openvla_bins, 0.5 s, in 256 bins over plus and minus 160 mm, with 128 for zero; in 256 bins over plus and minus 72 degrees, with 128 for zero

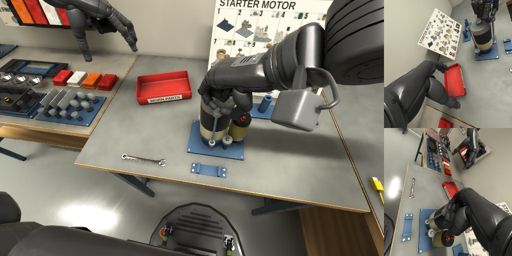R 53 -37 318, -7 48 87, -78 -57 26, 1, tips 16 34 107, 19 56 109, 6 43 67, -10 40 60, -21 40 54. L -198 -189 369, 3 54 84, -91 37 -20, 94, tips 15 8 124, 24 -101 125, 6 -102 125, -10 -41 66, -21 -39 59. Base. Camera 1266, -3 -54 -84

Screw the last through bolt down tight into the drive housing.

129 128 128 130 154 167 0 128 128 129 128 129 128 128 129 126 127 129 126 128 129 126 128 128 129 128 128 128 251 128 128 128 128 128 128 128 128 128 128 128 128 128 128 128 128 128 128
